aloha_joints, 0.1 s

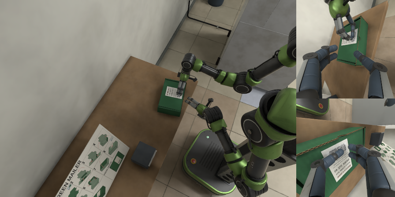R joints -12 10 92 4 -102 -93, 486 -27 896, -20 67 -72, -20 69 70, 10, tips 0 -13 144, 12 15 146, -12 14 146. L joints -33 -31 134 11 -75 30, 382 38 972, 83 -30 -47, -54 -28 -79, 39, tips 0 29 146, 12 -28 146, -12 -28 147. Torso joints 693. Base. Camera 254 632 2043, 29 -38 -88, -81 -58 -1
[-0.567, -0.541, 2.334, 0.197, -1.307, 0.523, 0.31, 0.000, 0.029, 0.146, 0.012, -0.028, 0.146, -0.012, -0.028, 0.147, -0.212, 0.172, 1.608, 0.072, -1.785, -1.631, 0.08, 0.000, -0.013, 0.144, 0.012, 0.015, 0.146, -0.012, 0.014, 0.146, 0.693, 0.000, 0.000, 0.000]

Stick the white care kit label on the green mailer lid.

[-0.567, -0.541, 2.333, 0.197, -1.307, 0.523, 0.31, 0.000, 0.029, 0.146, 0.012, -0.028, 0.146, -0.012, -0.028, 0.147, -0.212, 0.172, 1.627, 0.072, -1.804, -1.629, 0.11, 0.000, -0.016, 0.145, 0.012, 0.015, 0.146, -0.012, 0.014, 0.147, 0.693, 0.000, 0.000, 0.000]
